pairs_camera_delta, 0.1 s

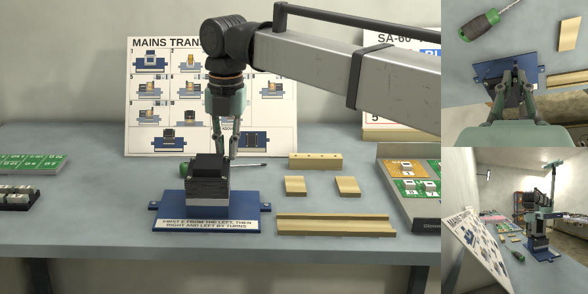R 12 7 956, 2 91 41, 98 7 -20, 13. Base. Camera 505, -2 -91 -41

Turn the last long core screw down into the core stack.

position x=+2 y=+0 z=+0 rotation rx=+0.2 ry=+8.7 rz=+3.9 grip=-13 | base forward=+0 left=+0 turn_left=+0.0
